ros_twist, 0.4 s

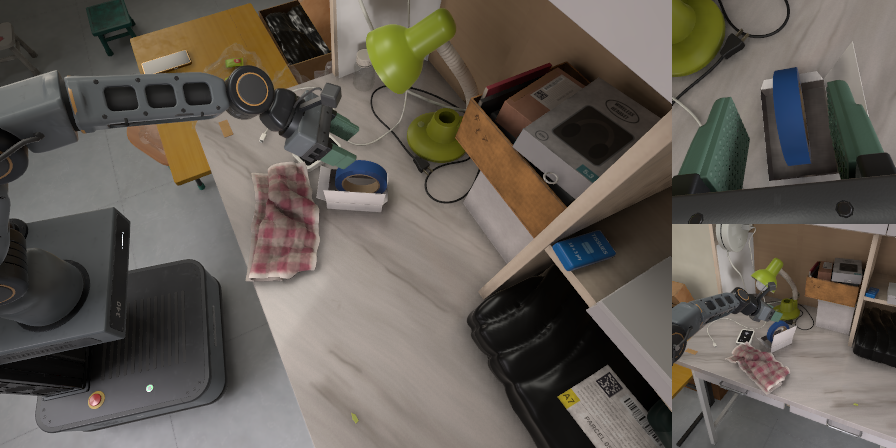R 718 59 165, 78 -24 -58, -30 -95 -1, 53. Camera 625 -356 692, 7 45 -89, 98 -21 -2

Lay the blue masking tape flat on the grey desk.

twist: {linear: {x: 0.000, y: 0.001, z: -0.035}, angular: {x: 0.01, y: 0.06, z: 0.00}}
gripper: {position: 0.053}
